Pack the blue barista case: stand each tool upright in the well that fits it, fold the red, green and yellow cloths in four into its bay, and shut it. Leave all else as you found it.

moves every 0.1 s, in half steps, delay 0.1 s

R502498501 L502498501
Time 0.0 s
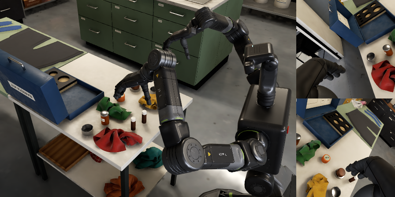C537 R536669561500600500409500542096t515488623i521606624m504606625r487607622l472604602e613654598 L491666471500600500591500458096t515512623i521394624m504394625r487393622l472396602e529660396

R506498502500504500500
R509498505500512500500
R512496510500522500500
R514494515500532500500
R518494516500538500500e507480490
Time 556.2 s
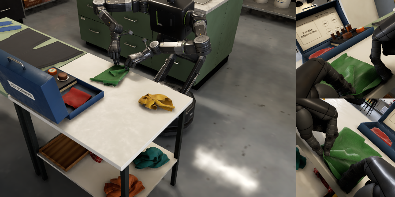C537 R455753684511598484482486403024t515527624i524567626m506567626r490540566l478539560e415699784 L472751663451587502574541554000t517460625i524449626m506449626r490457555l478458551e584699645

hold
hold
hold
R502490501
R501482502
R501474504
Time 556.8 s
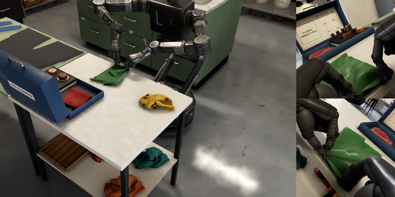C537 R456753685512598484482486403024t515527624i524567626m506567626r490540566l478539560e415699784 L472751663451587502574541554000t517460625i524449626m506449626r490457555l478458551e584699645

R501468504
R499464498e502474494
R497464489502496501500e501472488
R491468472504492499500
R485470460507490498500
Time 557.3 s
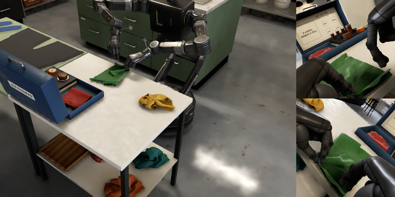C537 R455745683512598485484487402024t515527624i524567626m506567626r490540566l478539560e415694784 L472751663451587502574541554000t517460625i524449626m506449626r490457555l478458551e584699645

R482468455507488498500
R482468453505488497500
R487474452505490497500
R492480450505490497500
R499490448504490499500
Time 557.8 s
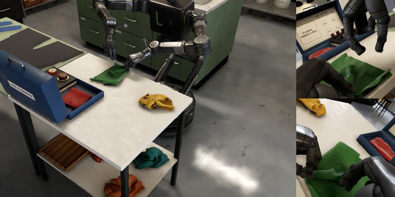C537 R451738672515598492493493401024t515527624i524567626m506567626r490540566l478539560e417689775 L472751663451587502574541554000t517460625i524449626m506449626r490457555l478458551e584699645

R504500445504492499500e519494441
R505504445504494499500e522498440
R506500443504494499500
R505504445504494499500
R505502447504492499500
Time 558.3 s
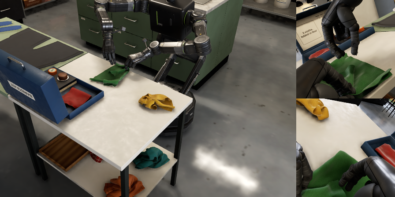C537 R451738657517599498500498400024t515527624i524567626m506567626r490540566l478539560e422689760 L472752663451587502574541554000t517460625i524449626m506449626r490457555l478458551e584699645

R505502456
R503500468502496501500
R503498484
R501498496
hold
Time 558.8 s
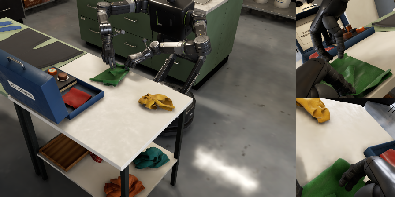C537 R452739648517598501504500400024t515527624i524567626m506567626r490540566l478539560e427691749 L472751663451587502574541554000t517460625i524449626m506449626r490457555l478458551e584699645

hold
hold
R499498502504506501500
R498500501508514500500
R498502499512522501500
R498504499516528503500
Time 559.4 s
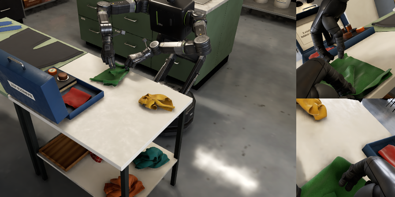C537 R452740648517598504497504400024t515527624i524567626m506567626r490540566l478539560e428690749 L472751663451587502574541554000t517460625i524449626m506449626r490457555l478458551e584699645

R496504501520532502500
R494504500520534502500e523476469
R494504500518532501500
R494504498518532503500
R496504499520532502500
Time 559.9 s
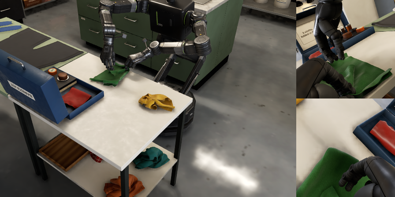C537 R450742648519597515470520407024t515527624i524567626m506567626r490540566l478539560e432685743 L472752663451587502574541554000t517460625i524449626m506449626r490457555l478458551e584699645

R496504501520532502500
R495506503520532502500
R494508500518530503500
R496512501512526501500
R497520503509520498500
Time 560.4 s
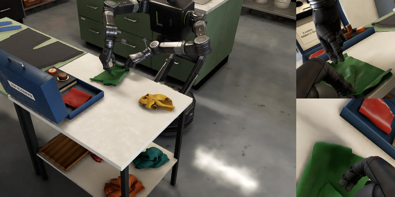C537 R449744648523594525445534424024t515527624i524567626m506567626r490540566l478539560e440683735 L472751663451587502574541554000t517460625i524449626m506449626r490457555l478458551e584699645

R497522503507518498500
R497524503507518498500
R497522503506516500500
R499522504506516500500
R504512507504510499500e509504492
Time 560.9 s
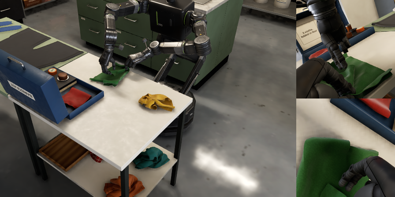C537 R448750649528592527435539436024t515527624i524567626m506567626r490540566l478539560e443687731 L472751663451587502574541554000t517460625i524449626m506449626r490457555l478458551e584699645

R507506510e502496501
R509498511500502500500
R509498511
R509498511
R509498511 L499498502
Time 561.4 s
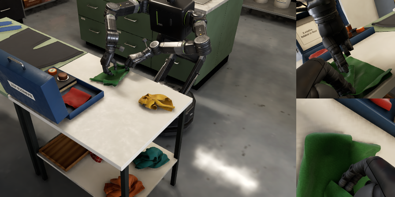C537 R450751650530591528432541439024t515527624i524567626m506567626r490540566l478539560e443686731 L472751663451587502574541554000t517460625i524449626m506449626r490457555l478458551e584699645

R507496510
R506496508
hold
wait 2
R501498502
hold
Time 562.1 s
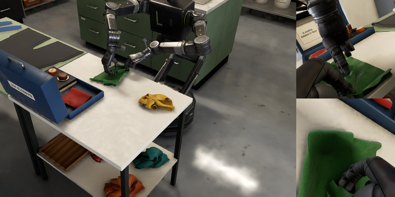C537 R452751652530591528432541439024t515527624i524567626m506567626r490540566l478539560e442685732 L472751663451587502574541554000t517460625i524449626m506449626r490457555l478458551e584699645

R501498504
hold
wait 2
R500498506491496504500
R502498509481490509500
R501498511474484511500
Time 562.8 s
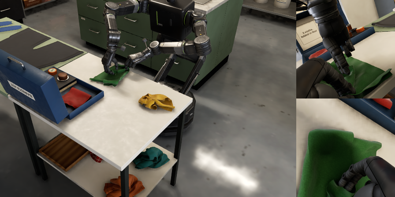C537 R452751652529592526432539438024t515527624i524567626m506567626r490540566l478539560e441685733 L472751663451587502574541554000t517460625i524449626m506449626r490457555l478458551e584699645

R503500511471480513500
R501502511472478511500
R501502511474478509500
R500502508477480506500e476498533
R500500508482482505500
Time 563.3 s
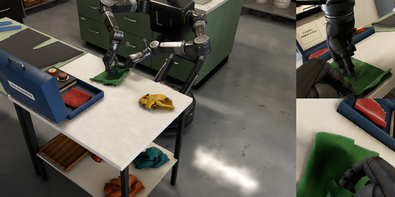C537 R452752654517598507442516420024t515527624i524567626m506567626r490540566l478539560e432684744 L472751663451587502574541554000t517460625i524449626m506449626r490457555l478458551e584699645

R499498504489488503500
hold
hold
R501498502
hold
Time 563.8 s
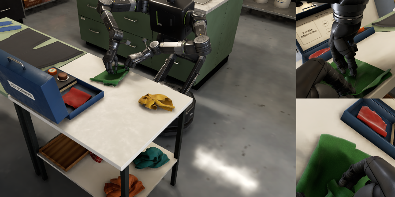C537 R451753654514599500449507414024t515527624i524567626m506567626r490540566l478539560e429683748 L472751663451587502574541554000t517460625i524449626m506449626r490457555l478458551e584699645

R499498502t500505500i500494500m500494500
R498498499
R499498498i500494500m500494500
R499498496t500504500i500494500m500494500
R499498496t500504500i500494500m500494500
R497498497t500504500i500493499m500494499
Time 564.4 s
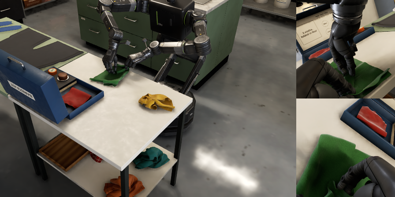C537 R451753653514599500449508414012t515532624i524559626m506559626r490540566l478539560e429684747 L472751663451587502574541554000t517460625i524449626m506449626r490457555l478458551e584699645

R497498497t500505500i500493499m500494499
Rt500505500i500494500m500495500
R499498498t500505500i500495500m500495500
Rt500505500i499495499m500495500
Rt500506500
